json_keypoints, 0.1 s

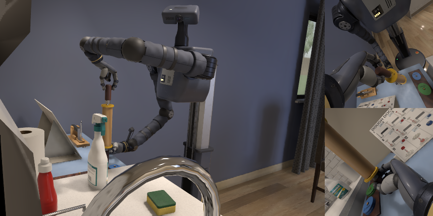R 397 -89 71, 52 85 -3, 85 -51 16, 22, tips 15 28 124, 21 65 126, 6 66 126, -11 64 121, -28 61 109. L 398 -85 397, 0 0 -100, 97 25 0, 29, tips 15 -24 124, 24 -69 125, 6 -67 125, -10 -42 56, -22 -42 51. Base. Camera 788 1162 535, -48 -86 -17, -88 48 7
{"right": {"points": [334.8, -191.4, 74.3, 379.2, -78.1, 67.5, 414.8, -99.5, 74.1], "thumb": [15.0, 28.3, 123.9], "index": [20.7, 64.9, 125.7], "middle": [6.2, 65.9, 125.7], "ring": [-10.9, 63.6, 121.2], "little": [-27.6, 61.4, 109.1]}, "left": {"points": [397.7, -85.7, 516.7, 421.5, -79.2, 396.8, 374.3, -91.4, 396.7], "thumb": [14.6, -24.0, 124.2], "index": [23.7, -68.9, 124.9], "middle": [5.7, -66.6, 125.2], "ring": [-10.5, -42.5, 56.1], "little": [-21.9, -41.7, 51.1]}, "base": [0.0, 0.0, 0.000]}

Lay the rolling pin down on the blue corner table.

{"right": {"points": [333.8, -191.8, 71.1, 384.6, -82.5, 64.3, 407.3, -96.1, 68.3], "thumb": [15.9, 57.6, 112.7], "index": [20.1, 45.9, 119.0], "middle": [6.0, 58.6, 123.6], "ring": [-10.8, 60.3, 120.2]}, "left": {"points": [398.1, -84.9, 517.1, 421.3, -62.9, 397.1, 374.9, -106.2, 397.0], "thumb": [15.1, -15.9, 124.2], "index": [23.6, -75.9, 124.9], "middle": [5.7, -76.0, 125.2], "ring": [-10.5, -42.0, 59.6], "little": [-20.9, -39.7, 53.6]}}
